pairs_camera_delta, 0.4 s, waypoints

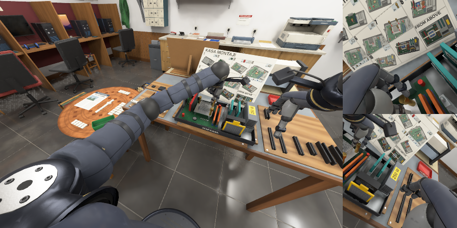R 332 23 368, 0 73 68, 44 -61 66, 96, tips 15 -12 123, 21 106 124, 4 106 125, -13 107 122, -28 104 102. L 240 -79 634, 0 73 68, -42 62 -67, 0, tips 4 -34 125, 27 -54 125, 7 -44 70, -10 -41 62, -22 -39 56. Base. Camera 1263, 0 -73 -68

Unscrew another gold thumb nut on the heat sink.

R: position x=+0 y=+0 z=+1 thumb thumb_x=+0 thumb_y=+0 thumb_z=+0 | L: position x=+0 y=+0 z=+1 grip=+1 thumb thumb_x=+12 thumb_y=-10 thumb_z=-2 index index_x=-5 index_y=+8 index_z=-3 middle middle_x=+0 middle_y=+0 middle_z=+1 ring ring_x=+0 ring_y=+1 ring_z=+2 little little_x=+0 little_y=+0 little_z=+0 | base forward=+0 left=+0 turn_left=+0.0
